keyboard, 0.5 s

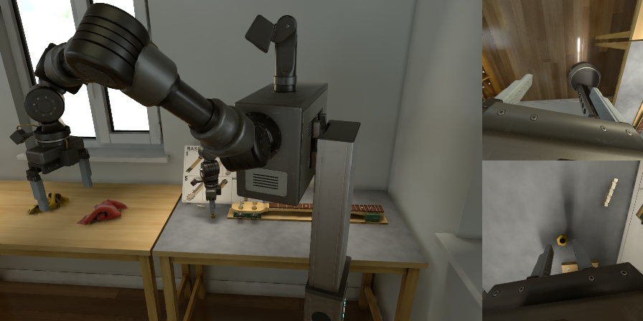R -155 841 1460, 0 100 0, -3 0 100, 37. L -403 360 706, 0 100 0, 39 0 92, 110. Base. Camera 1692, -1 38 93, 100 2 0

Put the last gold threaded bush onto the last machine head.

R> f10
